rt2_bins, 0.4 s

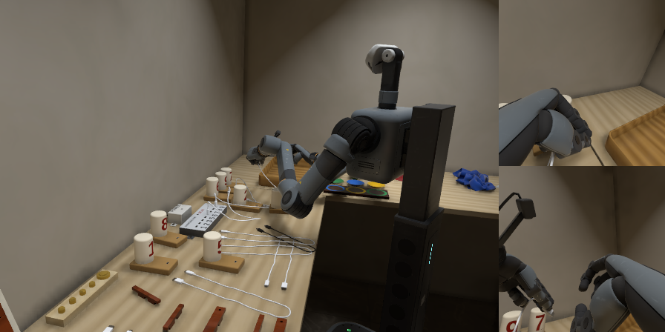R 527 -49 188, 80 37 -47, 59 -41 69, 9, tips 17 29 107, 26 64 109, 6 44 75, -13 40 67. L 613 11 166, 19 -69 -70, -97 -23 -3, 0, tips 16 -40 123, 24 -48 124, 6 -55 125, -14 -42 56. Base. Camera -449 1367 607, 62 -74 -26, -76 -65 3

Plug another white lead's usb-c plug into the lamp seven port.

0 130 112 127 128 128 128 232 128 128 128 128 128 128 128 128 128 128 128 128 172 128 112 210 132 97 255 128 128 128 128 128 128 128 128 128 128 128 128 128 128 128
